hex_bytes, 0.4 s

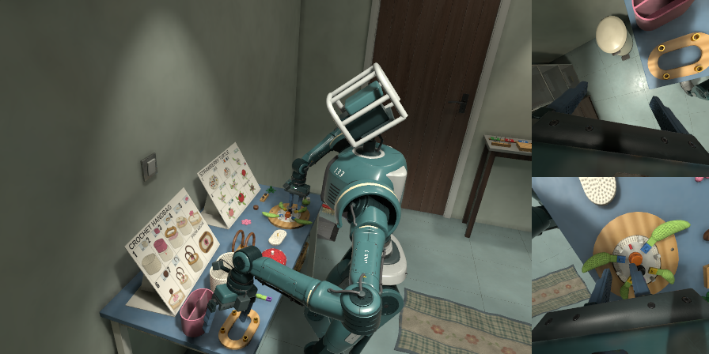R 154 916 1537, -7 100 0, -86 -6 51, 32. L -97 814 742, -29 95 -10, 76 30 58, 110. Base. Camera 1003, 1 45 90, 100 -2 0

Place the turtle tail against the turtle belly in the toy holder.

C9286D83E74D85B46AB58800800800800800800000800800800
